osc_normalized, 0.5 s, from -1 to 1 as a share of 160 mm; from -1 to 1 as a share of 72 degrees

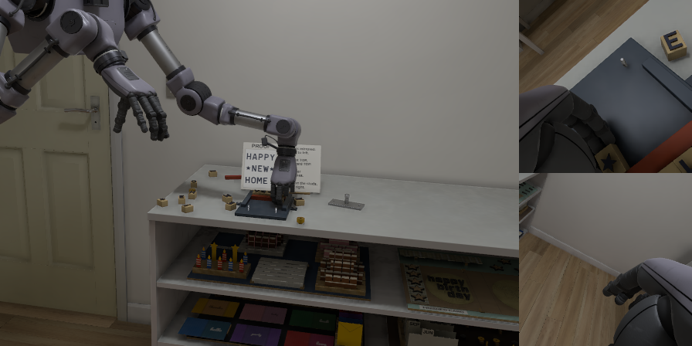R 430 -247 345, 0 0 -100, 100 0 0, 96, tips 15 -12 123, 26 105 124, 5 106 125, -16 106 122, -40 102 103. L 498 388 37, -8 37 -93, -18 91 37, 35, tips 15 -22 125, 23 -72 125, 5 -72 126, -11 -40 64, -27 -38 58. Base. Camera 1122 -1139 558, -40 88 -26, 90 42 4

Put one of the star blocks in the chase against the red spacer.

[0.000, 0.000, 0.000, 0.000, 0.000, 0.000, -1.00, 0.000, 0.000, 0.000, 0.000, 0.000, 0.000, 0.000, 0.000, 0.000, 0.000, 0.000, 0.000, 0.000, 0.000, 0.000, 0.004, -0.032, 0.033, 0.000, 0.000, 0.000, 0.28, 0.000, 0.000, 0.000, 0.000, 0.000, 0.000, 0.000, 0.000, 0.000, 0.000, 0.000, 0.000, 0.000, 0.000, 0.000, 0.000, 0.000, 0.000]
